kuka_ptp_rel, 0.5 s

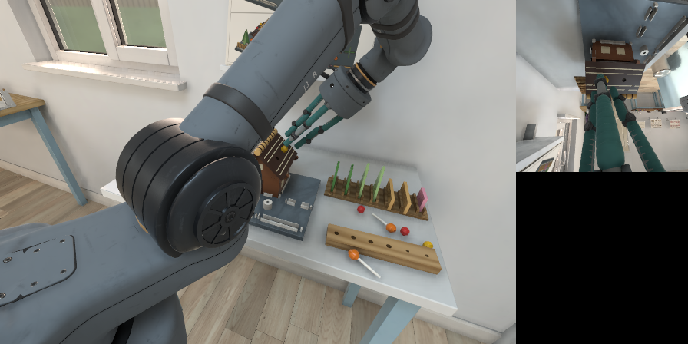R joints 33 -9 46 72 5 98 -22, 604 -93 974, 0 62 -79, -70 -56 -45, 32. Torso joints 734. Base. Camera 48 -207 1248, 77 29 -56, 36 -93 1

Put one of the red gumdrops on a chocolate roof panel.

PTP_REL {A1 3.31, A2 -0.37, A3 -0.87, A4 -10.75, A5 -18.79, A6 6.90, A7 -10.00}
